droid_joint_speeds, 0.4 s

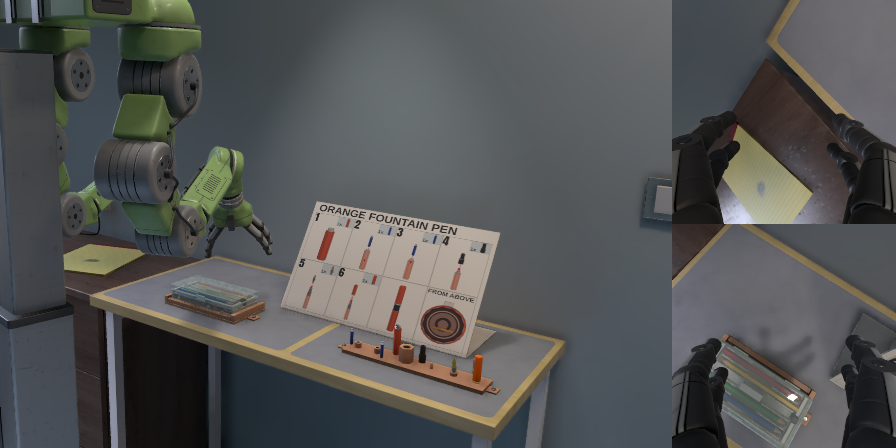R joints -33 -36 67 79 31 -97 106, 448 51 140, 40 30 -87, 71 -70 8, 126, tips 18 -75 146, 18 74 147, -18 75 147, -18 -74 147. L joints 30 -35 46 97 25 -86 46, 440 407 101, 49 29 -82, -48 -70 -53, 103, tips 18 60 147, 18 -59 147, -18 -59 147, -18 59 147. Torso joints 804. Base. Camera -568 -1238 598, 71 67 -23, 69 -72 4

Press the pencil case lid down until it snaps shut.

[0.06, 0.11, 0.04, -0.07, -0.04, -0.03, 0.03, 0.00, 0.000, 0.000, 0.000, 0.000, 0.000, 0.000, 0.000, 0.000, 0.000, 0.000, 0.003, 0.000, 0.00, 0.00, 0.00, 0.00, 0.00, 0.00, 0.00, 0.00, 0.000, 0.022, 0.001, 0.000, -0.020, 0.001, 0.000, -0.020, 0.001, 0.000, 0.020, 0.001, 0.000, 0.000, 0.000, 0.000]
